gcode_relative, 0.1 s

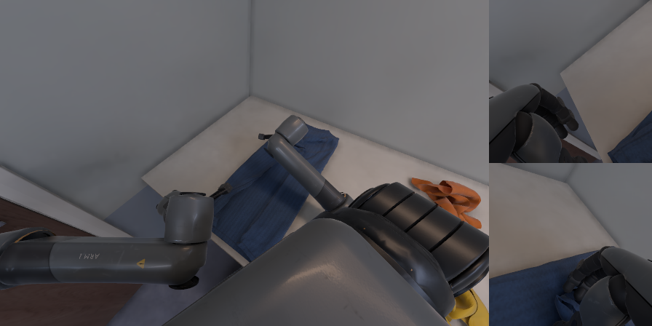R 459 -416 827, 0 0 -100, 76 -65 0, 38, tips 17 20 124, 26 74 125, 6 74 125, -15 74 121. L 353 6 888, 1 0 -100, -92 -38 0, 34, tips 17 -22 124, 26 -72 125, 6 -72 124, -15 -72 121. Base. Head -31 52. Camera 115 -39 1349, 53 -32 -78, -52 -85 0

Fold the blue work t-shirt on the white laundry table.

T1 G91 G1 X0.4 Y0.0 Z-0.2 A0.0 B0.0 C-0.5 S38.4
T2 G91 G1 X0.0 Y0.0 Z0.0 A0.0 B0.0 C0.0 S34.1
